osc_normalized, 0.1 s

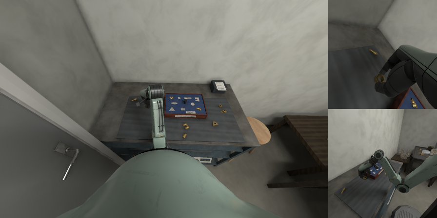R 605 107 945, 3 2 -100, 89 46 4, 13, tips 19 33 148, 21 76 150, 9 54 76, -14 52 67. Base. Camera 104 -2 1544, 60 -2 -80, -3 -100 0

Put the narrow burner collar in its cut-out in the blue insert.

[0.025, -0.147, 0.000, 0.009, 0.012, -0.022, 1.00, 0.000, 0.000, 0.000, 0.000, 0.000, 0.000, 0.000, 0.000, 0.000, 0.000, 0.000, 0.000, 0.000, 0.000, 0.000]
